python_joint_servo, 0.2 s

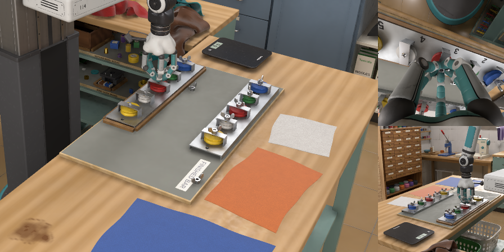R joints -6 27 138 1 15 -58, 396 40 76, 0 0 -100, 45 89 0, 12, tips 0 -11 144, 11 -5 145, 9 12 146, -10 13 146, -12 -6 146. Torso joints 806. Camera 1429 -1388 997, -45 72 -53, 82 57 7
arm.servo_j([-0.112, 0.475, 2.406, 0.015, 0.261, -1.004])
arm.gripper.move(0.012)
arm.move_thumb(0.000, -0.011, 0.144)
arm.move_index(0.011, -0.005, 0.145)
arm.move_middle(0.009, 0.012, 0.146)
arm.move_ring(-0.010, 0.013, 0.146)
arm.move_little(-0.012, -0.006, 0.146)
torso.move(0.806)

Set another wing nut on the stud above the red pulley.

arm.servo_j([-0.111, 0.477, 2.404, 0.014, 0.260, -1.004])
arm.gripper.move(0.000)
arm.move_thumb(0.000, -0.004, 0.140)
arm.move_index(0.000, 0.000, 0.138)
arm.move_middle(-0.003, 0.000, 0.136)
arm.move_ring(0.000, 0.000, 0.138)
arm.move_little(-0.002, 0.003, 0.139)
